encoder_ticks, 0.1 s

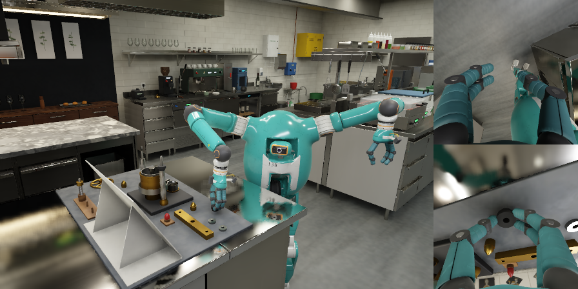R joints 109 71 -112 99 99 -67 14, 485 -325 36, 8 -12 -99, 86 50 0, 25, tips 0 -22 145, 12 19 146, -12 21 147. L joints 128 99 -104 109 -65 96 -42, 364 385 217, -1 0 -100, 27 -96 0, 40, tips 0 29 145, 12 -28 146, -12 -28 146. Torso joints 486. Base. Camera 1593 -232 658, -95 -7 -30, -8 100 0
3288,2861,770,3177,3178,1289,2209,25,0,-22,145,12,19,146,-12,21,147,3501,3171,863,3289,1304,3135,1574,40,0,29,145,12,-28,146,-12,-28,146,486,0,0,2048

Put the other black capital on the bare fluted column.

3302,2872,778,3179,3188,1268,2200,10,0,-9,141,12,11,143,-12,10,144,3501,3172,863,3290,1304,3135,1574,40,0,29,145,12,-28,146,-12,-28,146,486,0,0,2048
